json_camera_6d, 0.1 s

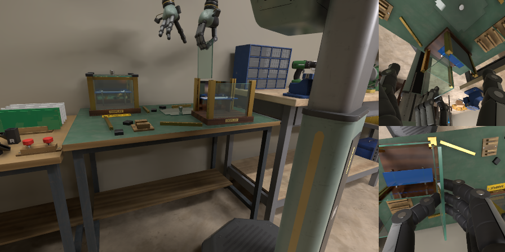R 73 -368 861, -14 97 20, -92 -5 -39, 0, tips 0 -9 143, 23 7 146, 0 6 146, -23 6 146. L -62 -436 934, 24 96 16, 47 -26 84, 126, tips 0 76 145, 23 -102 129, 0 -74 147, -23 -101 131. Base. Camera 1027, 3 -96 -29
{"right": {"position": [0.073, -0.368, 0.861], "rotation": [0.369, 0.238, -0.898, -0.919, -0.051, -0.391], "gripper": 0.000, "thumb": [0.000, -0.009, 0.143], "index": [0.023, 0.007, 0.146], "middle": [0.000, 0.006, 0.146], "ring": [-0.023, 0.006, 0.146]}, "left": {"position": [-0.062, -0.436, 0.934], "rotation": [-0.848, 0.127, 0.515, 0.473, -0.261, 0.842], "gripper": 0.126, "thumb": [0.000, 0.076, 0.145], "index": [0.023, -0.102, 0.129], "middle": [0.000, -0.074, 0.147], "ring": [-0.023, -0.101, 0.131]}, "base": [0.000, 0.000, 0.000]}

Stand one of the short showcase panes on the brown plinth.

{"right": {"position": [0.072, -0.362, 0.863], "rotation": [0.369, 0.249, -0.895, -0.918, -0.051, -0.393], "gripper": 0.000, "thumb": [0.000, 0.020, 0.124], "index": [0.023, -0.012, 0.136], "middle": [0.000, -0.010, 0.137], "ring": [-0.023, -0.013, 0.136]}, "left": {"position": [-0.062, -0.436, 0.934], "rotation": [-0.848, 0.127, 0.515, 0.473, -0.261, 0.842], "gripper": 0.126, "thumb": [0.000, 0.076, 0.145], "index": [0.023, -0.102, 0.129], "middle": [0.000, -0.074, 0.147], "ring": [-0.023, -0.103, 0.128]}, "base": [0.000, 0.000, 0.000]}
